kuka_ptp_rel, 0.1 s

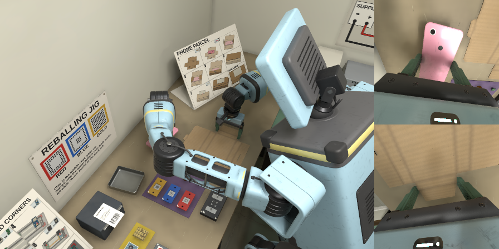R joints 116 18 -97 99 85 -83 -29, 470 -31 12, 0 0 -100, 94 35 0, 96. L joints 121 30 -98 69 94 -84 -39, 631 225 49, 0 0 -100, -98 -21 0, 71. Torso joints 375. Base. Camera -82 732 1017, 51 -47 -72, -67 -74 0

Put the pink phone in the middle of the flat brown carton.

R: PTP_REL {A1 0.17, A2 0.05, A3 0.15, A4 0.14, A5 0.16, A6 -0.18, A7 0.06}
R: GRIP(86.0)
L: PTP_REL {A1 0.02, A2 0.04, A3 0.00, A4 0.10, A5 -0.01, A6 0.00, A7 0.06}
L: GRIP(62.5)
